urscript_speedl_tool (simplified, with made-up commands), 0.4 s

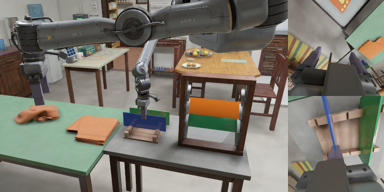R -13 649 1186, 0 100 0, 29 0 96, 4. L -352 295 702, 0 100 0, -22 0 98, 94. Base. Camera 1527, -1 40 92, 100 2 0

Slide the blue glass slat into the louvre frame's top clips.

right: speedl(in_tool([-0.034, 0.016, -0.169, 0.10, 0.00, 0.00]), a=5)
right: rq_move(254)
left: speedl(in_tool([0.000, 0.000, 0.000, 0.00, 0.00, 0.00]), a=5)
left: rq_move(0)
set_base([0.000, 0.000, 0.000])
